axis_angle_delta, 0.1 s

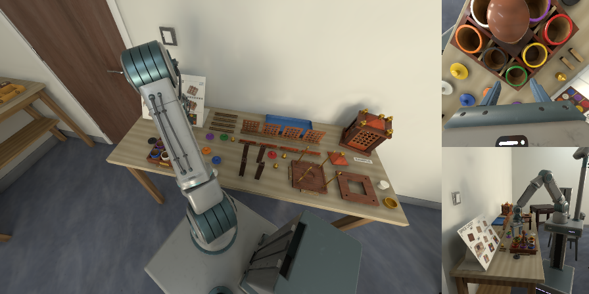R 462 -286 85, 0 0 -100, 91 -41 0, 63. Base. Head -55 52. Camera -32 89 743, 36 -50 -79, -82 -58 0

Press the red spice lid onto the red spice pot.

position: -3.0 -2.8 2.6; rotation: 0.00 0.00 -1.00 5.5
